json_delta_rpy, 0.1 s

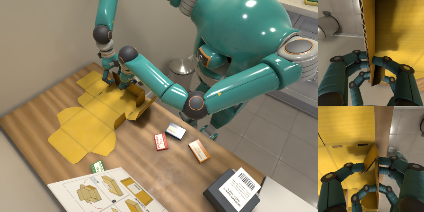R 470 -280 45, 0 9 -100, -95 -31 -3, 26, tips 0 -22 127, 12 21 129, -12 21 129. L 432 -215 47, -5 -33 -94, 96 23 -13, 0, tips 0 10 128, 12 -6 130, -12 -5 131. Base. Camera 645 347 655, -34 -49 -80, -83 56 1

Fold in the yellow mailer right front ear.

{"right": {"position": {"x": -0.9, "y": -0.8, "z": 0.4}, "grip": 0.09, "thumb": {"thumb_x": 0.0, "thumb_y": -0.8, "thumb_z": 2.2}, "index": {"index_x": 0.0, "index_y": 0.4, "index_z": 1.4}, "middle": {"middle_x": 0.0, "middle_y": -0.3, "middle_z": 1.8}}}
